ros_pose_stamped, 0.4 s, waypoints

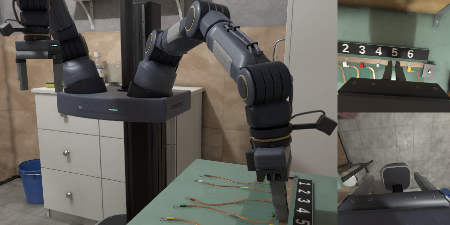R 445 13 201, 0 0 -100, 0 -100 0, 110. L 539 639 20, 0 18 -98, 100 0 0, 9. Camera 1097 670 295, -90 -39 -19, -40 92 -1
right_pose: {position: {x: 0.4452, y: 0.0130, z: 0.2014}, orientation: {x: 1.000, y: 0.000, z: -0.001, w: 0.001}}
right_gripper: {position: 0.1100}
left_pose: {position: {x: 0.5392, y: 0.6390, z: 0.0201}, orientation: {x: -0.704, y: -0.705, z: -0.064, w: 0.064}}
left_gripper: {position: 0.0091}

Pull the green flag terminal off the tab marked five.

right_pose: {position: {x: 0.4451, y: 0.0127, z: 0.2012}, orientation: {x: 1.000, y: 0.000, z: -0.001, w: 0.001}}
left_pose: {position: {x: 0.5387, y: 0.6335, z: 0.0194}, orientation: {x: -0.704, y: -0.705, z: -0.056, w: 0.059}}
left_gripper: {position: 0.0000}
